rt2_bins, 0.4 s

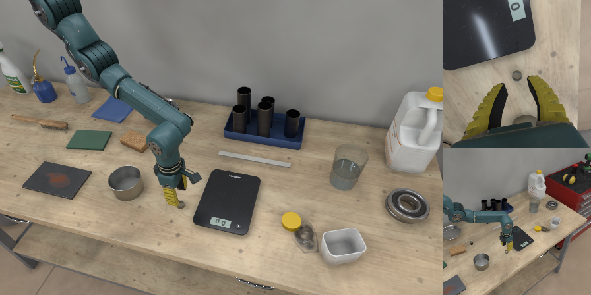R 329 -175 60, 0 0 -100, 0 -100 0, 43. Base. Camera 645 -653 824, -23 66 -72, 96 28 -5

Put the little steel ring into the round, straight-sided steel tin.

0 128 128 95 128 128 128 139 128 128 128
